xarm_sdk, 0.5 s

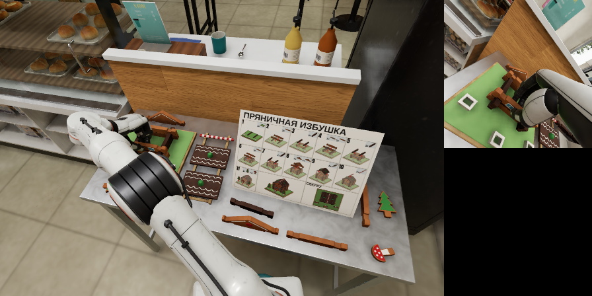R 678 414 82, -1 -18 -98, 97 -24 3, 11, tips 21 51 176, 33 84 177, 8 83 177, -14 61 79, -31 60 72. Base. Camera 60 41 837, 60 6 -80, -2 -100 -9
arm.set_servo_cartesian([677.8, 414.3, 82.1, 178.1, 10.1, 75.7])
arm.set_gripper_position(71)
arm.move_thumb(21.3, 51.3, 176.0)
arm.move_index(33.2, 84.4, 177.4)
arm.move_middle(8.5, 83.5, 177.5)
arm.move_ring(-14.1, 61.0, 79.4)
arm.move_little(-31.2, 59.5, 72.3)
base.move(0.0, 0.0, 0.0)

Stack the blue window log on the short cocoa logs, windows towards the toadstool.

arm.set_servo_cartesian([678.2, 414.3, 75.8, 178.0, 10.0, 75.6])
arm.set_gripper_position(89)
arm.move_thumb(21.3, 50.1, 176.1)
arm.move_index(33.0, 86.6, 177.5)
arm.move_middle(8.6, 85.6, 177.5)
arm.move_ring(-14.3, 61.4, 79.1)
arm.move_little(-30.7, 59.5, 72.3)
base.move(0.1, -0.1, 0.0)
